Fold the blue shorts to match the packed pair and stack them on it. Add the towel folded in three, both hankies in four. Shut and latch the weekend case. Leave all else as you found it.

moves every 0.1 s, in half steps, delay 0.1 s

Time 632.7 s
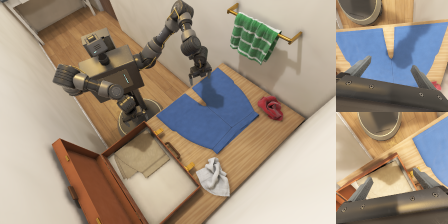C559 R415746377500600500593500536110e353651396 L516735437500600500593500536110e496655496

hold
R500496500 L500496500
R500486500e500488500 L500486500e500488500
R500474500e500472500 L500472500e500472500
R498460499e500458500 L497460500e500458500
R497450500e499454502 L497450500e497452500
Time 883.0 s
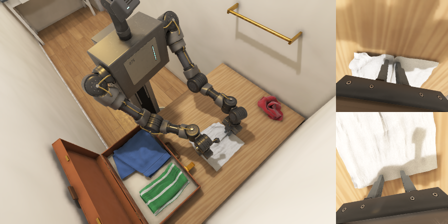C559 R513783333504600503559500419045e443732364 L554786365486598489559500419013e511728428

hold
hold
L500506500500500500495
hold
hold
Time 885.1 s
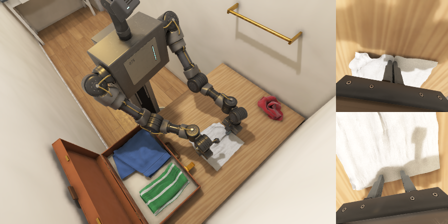C559 R513786333504600503559500419045e443732365 L554786365486598490559500420002e511727428

R503508500
R502506501 L499506502500500500500
R500508500
hold
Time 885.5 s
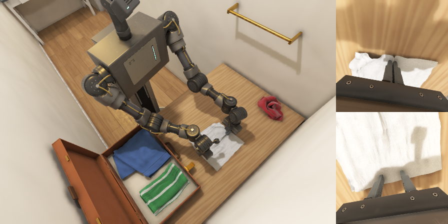C559 R513786333504600503559500419045e444732366 L554786365486599490559500420002e511728428

R500506500
R500506500500500500493
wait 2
R500506500500500500504
hold
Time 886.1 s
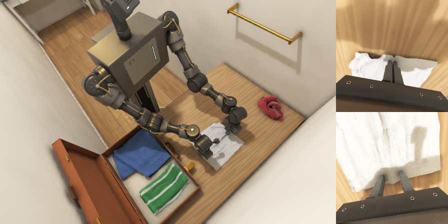C559 R513786333504600503559500419039e444732366 L554786365486599490559500420002e511728428

hold
R500506500500500500493
hold
hold
R500508500
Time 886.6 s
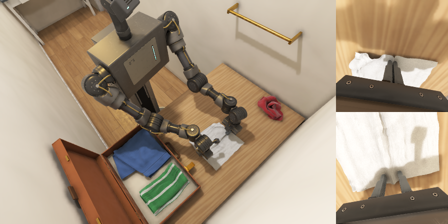C559 R513786333504600503559500419032e444732366 L554786365486599490559500420002e511728428

R500508500502500501493
R500506500
hold
hold
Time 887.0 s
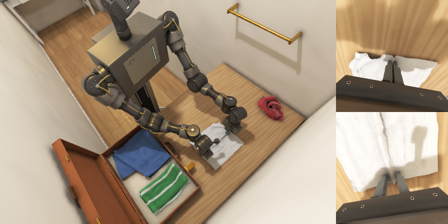C559 R513786333504600503559500419025e444731366 L554786365486599489559500420002e511728428

R500506500500500500494
hold
R499508502
hold
R499508502501500498493
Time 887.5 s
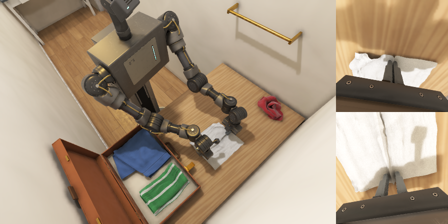C559 R513786333504600503559500419020e444731366 L554786365486599490559500420002e511728428

hold
R500506500
hold
R500508500502500501495
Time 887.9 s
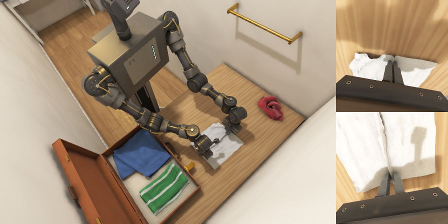C559 R513786333505600503559500419013e444732366 L554786365486599490559500420002e511728428

hold
R498506499
R498506499500500500500
R500506500500500500495
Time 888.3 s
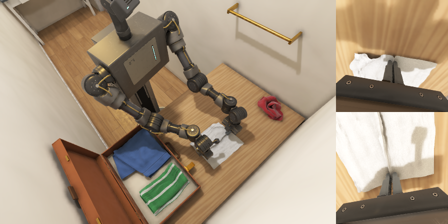C559 R513786333504600504559500419006e444731366 L554786365486599490559500420002e511728428

hold
R499508502
hold
hold
R499506502
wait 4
R500496497498500496500 L500496497497498497500
R500482497496500492500 L500482497494498495500
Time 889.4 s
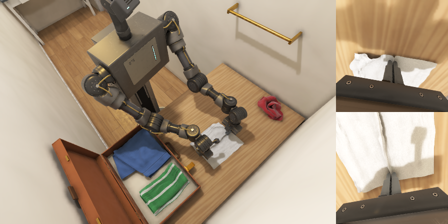C559 R513786333505600503559500419002e444732366 L554786365486599490559500420002e511728428

R501462493492498485500 L501460493489498488500
R502444491490496481500 L502444491485496484500
R503436484488496474500 L503436487481494482500
R508432481485498471500 L504434483478494479500
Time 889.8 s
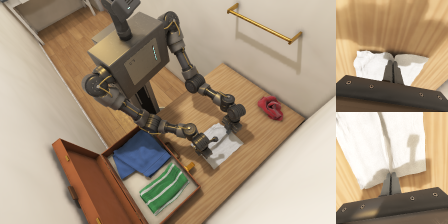C559 R513780332513599499560491420002e439735366 L554780364493598483561490421002e507731430

R511436472481500473500 L509436474477494478500
R516438466477500475500 L513438466474496478500
R520442454475500476500 L521442457474496478500
R528446445474502478500 L527444447473498480500
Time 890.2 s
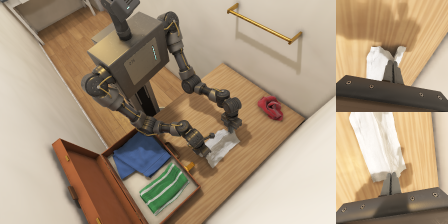C559 R515767327531594487557470424002e433738364 L556767359508594468561470427002e502734432

R536454436474504478500 L535454438473498480500
R540466431474504478500 L537466432473498480500
R542480426476502479500 L541482427476498479500
R545490425477502481500 L544490427477498483500
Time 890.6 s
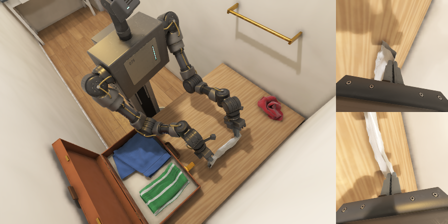C559 R522758315544585470550449430002e434737362 L562757347521585451556449435002e505733432

R545498428480502483500 L545498428479498485500
R543502434483502486500e524482497 L544500433482498487500
R534502445488502490500 L537502445488498490500
R524502460491500492500 L525502461492500494500
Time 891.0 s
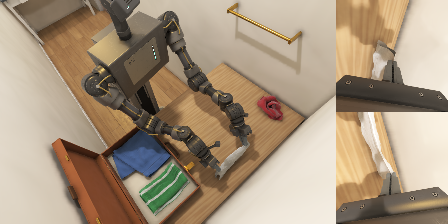C559 R530757300553574459542435437002e440734364 L571756333531574441551434444002e513728430

R509506487 L507508485
R495510506500500500500 L495510506498500499500e489512504
R483518523 L481518523502500501500
R474524530503500503500 L474524530503500503500
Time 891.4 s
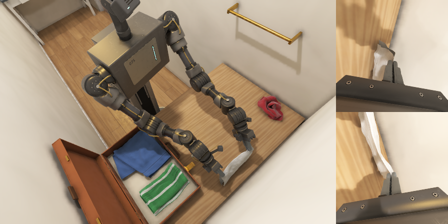C559 R533757296555571456540431439002e441733363 L573757328533572438549431446002e514725428

R469532537505500504500 L469532537503500503500
R466534540505500504500 L468536541505500504500
R465538544505500504500e456528515 L465538544505500504500
R464538545505500504500e451530508 L465536544505500504500
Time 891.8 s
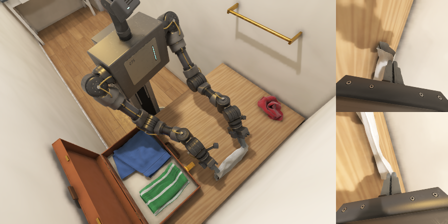C559 R527763303553573458542434438002e436738368 L567763335531573440550433445002e509732434

R464540543505500504500 L464540543
R466542540505498504500 L466542540
R469542539505498504500e461520512 L470544538
R472542539506500505500e461518506 L472544536
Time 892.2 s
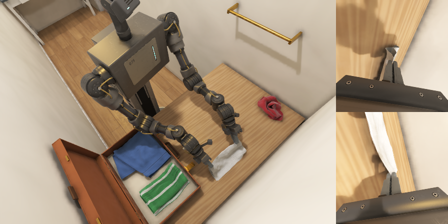C559 R520771311551576460543437436002e427743371 L561771344530575441551435443002e504739441

R473542532506500505500e467514508 L474542533
R477538527 L477538527
R483530520503500503500 L483530520
R489522517503500503500 L488522514
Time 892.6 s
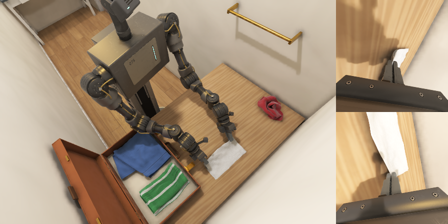C559 R515779318549579463546441434002e421746373 L556779350530575441551435443002e499744449

L494512508
hold
hold
hold
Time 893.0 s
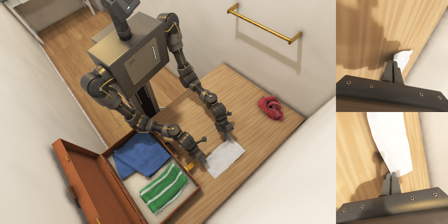C559 R514782320549580464546442433002e419747375 L554782352530575441551435443002e498745451

hold
R499498502502500501510 L499498502500500500510
R497496503503500503520 L497496503500500500520
R495494506505500504500 L495494506
R494494508506498505500 L495494509
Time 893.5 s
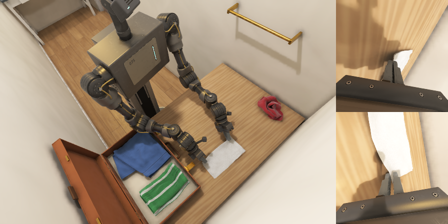C559 R513782321548581465547443432016e420747375 L554781352530575441551435443009e498745451

R491496511508498506500 L492496512
R488496514508498506500 L488498514
R486496520509500508500 L484498518e481510513
R482494521511500509500 L482494521
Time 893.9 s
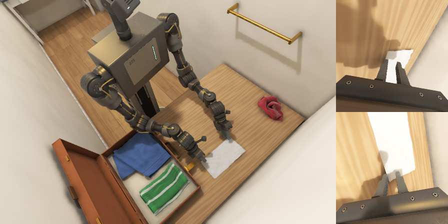C559 R511781323545584470550449430022e420746374 L552781355530575441551436443022e496746453

R482490521512500510500 L481490523
R484486518511498509500 L485486521
R494484510506494508500 L493486515502498501500
R500486503499490507504 L502488510502496501503
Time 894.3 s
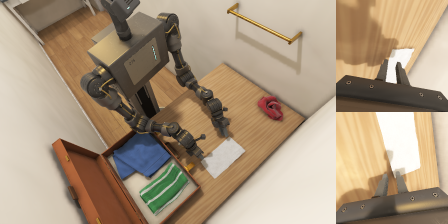C559 R508779327540589477553457427022e420746373 L549779359530575441551435444022e493748457

R507484498495486509500 L509486508503492503500
R510480498492482509504 L511482512503490503506
R515472497490476512500 L514476514502488504500
R515470497488472514504 L516476519502486504503
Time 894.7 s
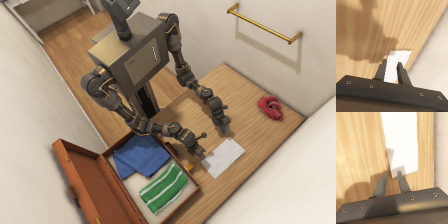C559 R510775327536590478563458435030e421745368 L550776361532577445556437445028e493748457

R518470497487472515500 L519474518503484505500
R518476497488472514504 L519476518503484505503
R520480498488472514500 L517478517503484505500
R518484500488470514503 L517480517503484505500
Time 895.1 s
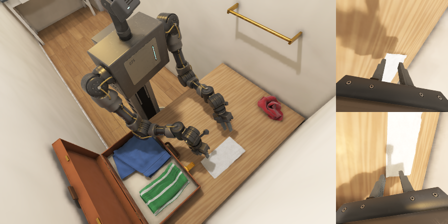C559 R513770326532592476577460450038e425742361 L553771365534579449562440450034e495748457

R521490500488470514500 L519480518502482504500
R521496500491470513500 L521482518500480506500
R523498501492468512500 L521486518496478507500
R523500501494468513504 L523484517494476508503
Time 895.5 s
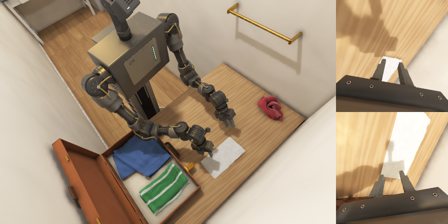C559 R517768326528593476590466473041e430739359 L558767368538581455572443459034e499747457

R523500501495468512500 L521484518494474508500
R523502501495468512500 L523484517494474508500
R524502502495468512500 L523486517494474508500
R524502502494470510503 L521486515494474508500
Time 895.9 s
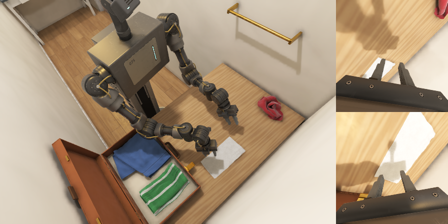C559 R522768326525594478596474495045e435735359 L562764372541581458580446475037e502746458

R524504502494470510500 L523486517492474506500
R526506501495468512500 L525486516492474506503
R527506502495468512500 L524486515494474508500
R527506502495468512504 L525488516494474508500
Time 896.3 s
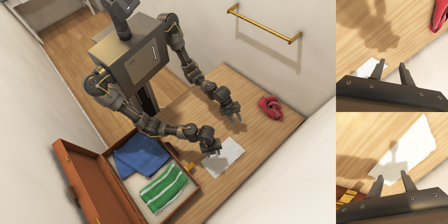C559 R527769326522596480597482517048e441732359 L567761375544581461586449493040e506745459

R526510504495468512500 L525490516494474508500
R529510503495468512500 L525490516494474508500
R529514503495468512500 L527490515494474508500
R529514503494468510503 L525492516494474508500
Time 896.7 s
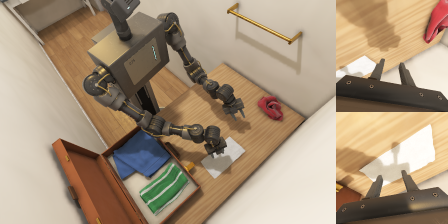C559 R533771327518597481592491538052e447726358 L572759378547582466588454511040e511743459

R526516504494470510500 L522494514495476506500
R524514502495476509500 L521494512496480505500
R519512503498482506500 L518498510496486505500
R513508503499486504500 L512498508497490503500
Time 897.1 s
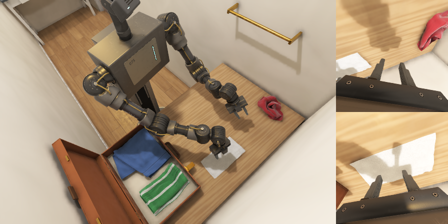C559 R538775327514597481583499555055e454719357 L577758381548583470587459526040e516741459

L504498501499494502500
R501502498 L502498501
hold
hold
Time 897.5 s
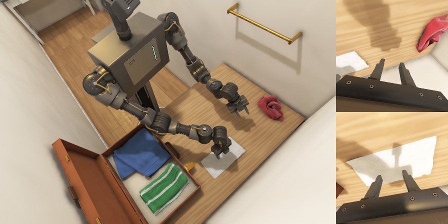C559 R539775328514597481581500559055e456716357 L578758381548583471587460530040e516740459

hold
R500502500
R503506500
R503512500
R506516500
R506520500
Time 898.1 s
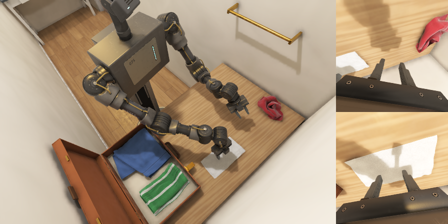C559 R540777327514597481581500559055e457716357 L578758381548583471587460530040e516740459

R507520501
R506520500
R506516500
R503514500
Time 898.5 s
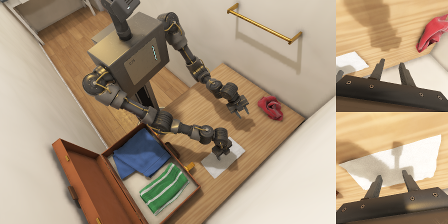C559 R541781327514597481581500559055e459713357 L578758381548583471587460530040e516740459

R503510500
hold
hold
hold
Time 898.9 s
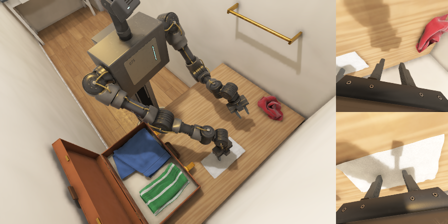C559 R542783327514597481581500559055e461710357 L578758381548583471587460530040e516740459

R500502500
R500508500
R500514500
R500514500
R501510498
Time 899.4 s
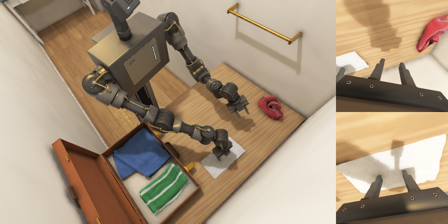C559 R542784327514597481581500559055e462709357 L578758381548583471587460529040e516740459

R501506498
R501506498
R501508498
hold
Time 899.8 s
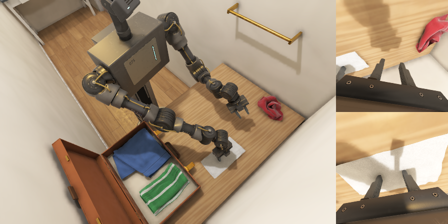C559 R542786327514597481581500559055e464707358 L578758382548583471587460530040e516740459

hold
R498508499500500500493
hold
hold
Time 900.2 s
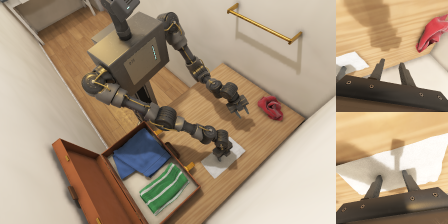C559 R542786327514597481581500559053e465705358 L578758382548583471587460530040e516740459

L501500498
R497508500500500500493
hold
hold
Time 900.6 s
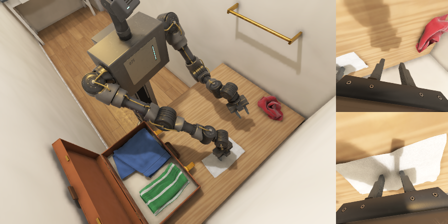C559 R542786327514597480581500559042e465705358 L578758382548583471587460530040e516740459

R497510500
R497508500502500501492
hold
hold
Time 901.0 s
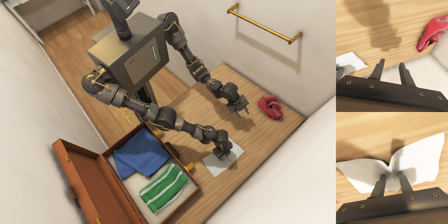C559 R542786327514597480581500559034e465704358 L578758382548583471587460530040e516740459

hold
R497508500500498500493
hold
hold
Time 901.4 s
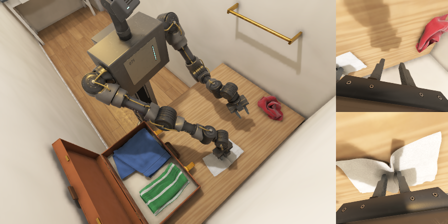C559 R542786327514597481581500559027e465704358 L578758381548583471587460530040e516740459

hold
R497510500500500500493
hold
R496508502502500501493
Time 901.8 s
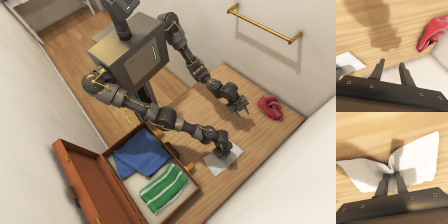C559 R542786327515597481580500559021e465705358 L578758381548583471587460530040e516740459

hold
R497510500502500501494
hold
R496508502499500502500
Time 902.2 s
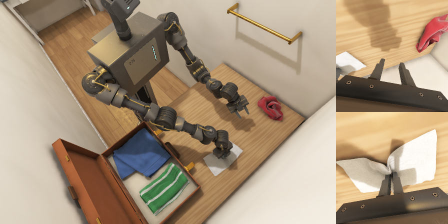C559 R543786327514597481581500559008e465704358 L578758381548583471587460530040e516740459

hold
R494508500500500500495
hold
R494510500
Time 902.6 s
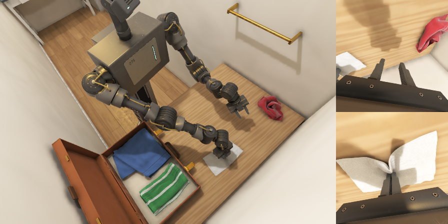C559 R543786327514597480581500559002e465705358 L578758381548583471587460530040e516740459

hold
hold
R497508500
hold
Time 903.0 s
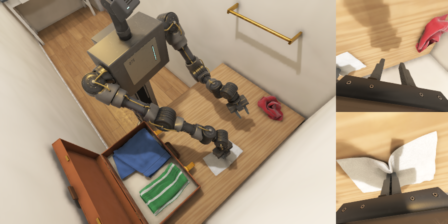C559 R542786327515597480581500559002e464706358 L578758382548583471587460530040e516740459

hold
hold
hold
R496504499e506490500 L501496498
R496492499e504474501 L501484498e498482499
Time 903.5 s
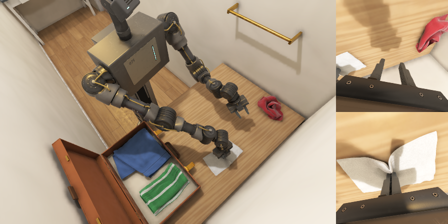C559 R542786327515597481581500559002e465705358 L578758382548583471587460530040e516740459

R497472500e503460503 L500466500e498464499
R499452502e497460500 L499450502e500454500
R497444503e493462499 L497444500e501450498
R497450500e498456499 L499450502e500452500
